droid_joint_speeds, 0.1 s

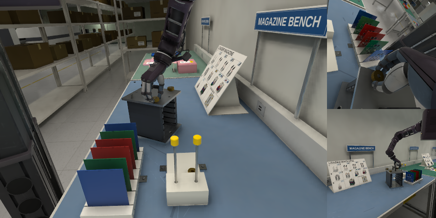R joints 78 28 -129 91 110 -69 -135, 331 -146 181, 0 0 -100, -99 -16 0, 21, tips 12 22 104, 20 55 106, 5 55 105, -9 34 54, -18 33 49. Torso joints 930. Base. Camera 78 -677 415, 43 80 -43, 87 -49 -6

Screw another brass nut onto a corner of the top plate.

[-0.19, 0.64, 0.33, 0.13, 0.38, 0.69, 1.12, 0.93, 0.000, 0.000, 0.000, 0.000, 0.000, 0.000, 0.000, 0.000, 0.000, 0.000, 0.000, -0.009, 0.008, 0.000, -0.009, 0.000, 0.000, 0.000, 0.00]
